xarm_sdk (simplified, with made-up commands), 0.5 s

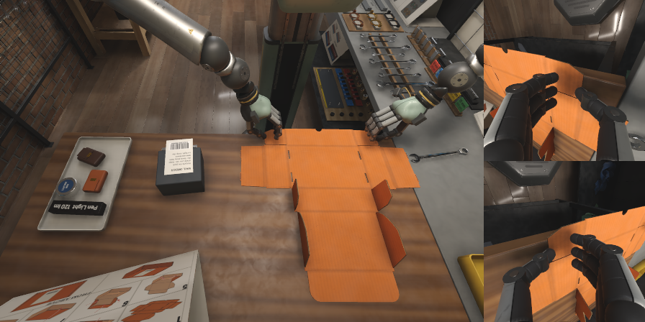R 359 -144 28, 16 47 -87, -1 88 48, 24, tips 0 -23 145, 23 18 147, 0 18 147, -23 18 147. L 383 204 31, 9 -48 -87, 12 87 -47, 27, tips 0 26 146, 23 -18 147, 0 -18 147, -23 -18 146. Base. Camera 814 -270 612, -52 4 -86, 6 100 2
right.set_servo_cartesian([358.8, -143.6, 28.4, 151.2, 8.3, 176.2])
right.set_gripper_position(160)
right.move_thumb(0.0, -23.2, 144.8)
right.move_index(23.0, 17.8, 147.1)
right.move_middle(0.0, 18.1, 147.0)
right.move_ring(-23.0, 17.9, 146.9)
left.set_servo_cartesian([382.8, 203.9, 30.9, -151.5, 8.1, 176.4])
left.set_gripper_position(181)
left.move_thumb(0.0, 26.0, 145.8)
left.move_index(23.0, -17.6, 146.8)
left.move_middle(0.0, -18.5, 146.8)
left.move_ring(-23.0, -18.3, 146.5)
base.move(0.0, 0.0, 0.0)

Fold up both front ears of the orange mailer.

right.set_servo_cartesian([359.4, -138.4, 36.4, 150.0, 8.0, 176.3])
right.set_gripper_position(75)
right.move_thumb(0.0, -17.2, 145.5)
right.move_index(23.0, 17.2, 147.0)
right.move_middle(0.0, 17.9, 147.3)
right.move_ring(-23.0, 17.5, 147.0)
left.set_servo_cartesian([380.7, 202.0, 37.8, -150.4, 8.0, 176.2])
left.set_gripper_position(61)
left.move_thumb(0.0, 11.3, 142.8)
left.move_index(23.0, -17.4, 146.5)
left.move_middle(0.0, -18.4, 146.7)
left.move_ring(-23.0, -18.4, 146.4)
